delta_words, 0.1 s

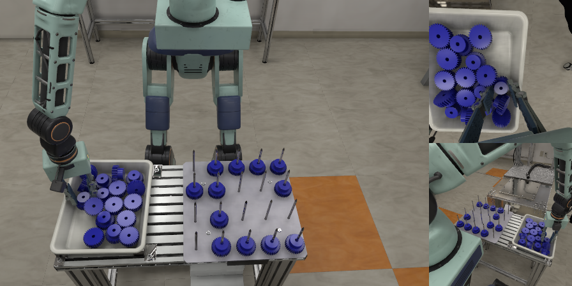R -324 827 500, 0 100 0, -95 0 -32, 39. Base. Camera 871, 3 76 64, 100 -4 0

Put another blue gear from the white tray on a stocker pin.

R left 1 down 2 tipaway 0 open 1 B500500500
